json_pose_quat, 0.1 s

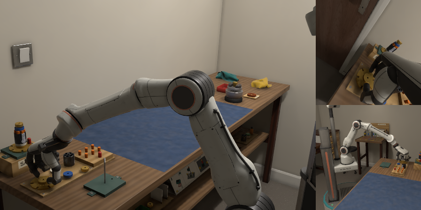R 659 -372 20, 2 -2 -100, 77 -64 2, 27, tips 23 33 155, 23 100 156, 9 62 106, -15 57 94, -30 56 85. Base. Camera 380 789 703, -9 -94 -33, -100 8 3
{"arm": {"position": [0.659, -0.372, 0.020], "rotation": [0.012, 0.905, 0.425, 0.003], "gripper": 0.027, "thumb": [0.023, 0.033, 0.155], "index": [0.023, 0.100, 0.156], "middle": [0.009, 0.062, 0.106], "ring": [-0.015, 0.057, 0.094], "little": [-0.030, 0.056, 0.085]}, "base": [0.000, 0.000, 0.000]}

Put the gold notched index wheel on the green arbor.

{"arm": {"position": [0.661, -0.373, 0.010], "rotation": [0.013, 0.905, 0.425, 0.003], "middle": [0.008, 0.062, 0.105], "little": [-0.030, 0.055, 0.085]}}
